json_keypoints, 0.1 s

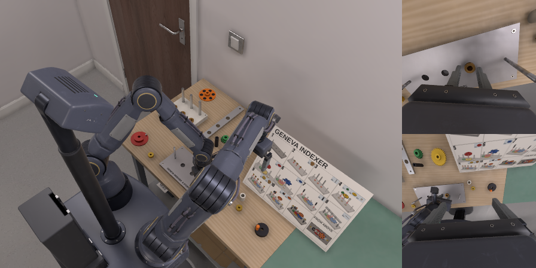R 454 -202 311, 0 0 -100, 0 -100 0, 110. L 381 -44 41, 0 0 -100, -33 -94 0, 37. Base. Camera -132 -559 1292, 43 44 -79, 72 -69 0
{"right": {"points": [454.2, -202.2, 430.9, 453.9, -137.1, 311.0, 453.8, -267.1, 310.8]}, "left": {"points": [381.0, -44.1, 160.9, 371.2, -70.8, 41.0, 390.0, -17.5, 40.9]}, "base": [0.0, 0.0, 0.000]}

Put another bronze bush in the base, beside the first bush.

{"right": {"points": [453.7, -201.9, 431.1, 453.5, -136.8, 311.1, 453.4, -266.8, 311.0]}, "left": {"points": [392.0, -13.2, 174.3, 382.2, -40.0, 54.3, 401.0, 13.4, 54.2]}, "base": [0.0, -0.1, 0.000]}
